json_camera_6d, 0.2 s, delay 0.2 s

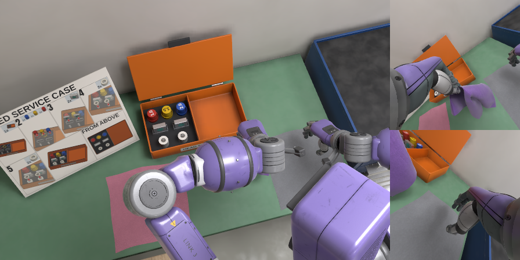R 376 41 1280, 2 40 92, -40 -84 37, 48, tips 15 15 125, 24 78 125, 6 79 125, -10 40 66. L 161 39 1134, 2 40 92, 24 89 -39, 0, tips 14 -37 126, 20 -49 125, 4 -50 126, -13 -47 122. Base. Camera 1300, -3 -41 -91
{"right": {"position": [0.376, 0.041, 1.280], "rotation": [-0.918, 0.369, -0.144, -0.395, -0.839, 0.374], "gripper": 0.048, "thumb": [0.015, 0.015, 0.125], "index": [0.024, 0.078, 0.125], "middle": [0.006, 0.079, 0.125], "ring": [-0.010, 0.040, 0.066]}, "left": {"position": [0.161, 0.039, 1.134], "rotation": [0.970, -0.228, 0.080, 0.241, 0.888, -0.392], "gripper": 0.000, "thumb": [0.014, -0.037, 0.126], "index": [0.020, -0.049, 0.125], "middle": [0.004, -0.050, 0.126], "ring": [-0.013, -0.047, 0.122]}, "base": [0.000, 0.000, 0.000]}

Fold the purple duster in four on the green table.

{"right": {"position": [0.376, 0.041, 1.280], "rotation": [-0.918, 0.368, -0.144, -0.395, -0.839, 0.373], "gripper": 0.048, "thumb": [0.015, 0.015, 0.125], "index": [0.024, 0.078, 0.125], "middle": [0.006, 0.079, 0.125], "ring": [-0.010, 0.040, 0.066]}, "left": {"position": [0.161, 0.039, 1.134], "rotation": [0.970, -0.229, 0.080, 0.242, 0.887, -0.393], "gripper": 0.000, "thumb": [0.017, -0.057, 0.119], "index": [0.020, -0.039, 0.121], "middle": [0.005, -0.045, 0.123], "ring": [-0.013, -0.047, 0.122]}, "base": [0.000, 0.000, 0.000]}
